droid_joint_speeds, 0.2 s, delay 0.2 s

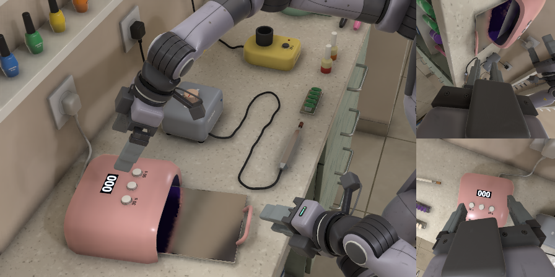R joints 106 28 -106 63 -97 69 -129, 668 -263 179, 49 -13 -86, -24 -97 1, 94. L joints 67 31 -78 106 -113 36 -65, 467 -49 102, 30 -81 -51, 50 -32 81, 25. Torso joints 329. Camera 777 500 882, -25 -69 -68, -92 38 -5

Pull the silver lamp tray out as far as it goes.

done
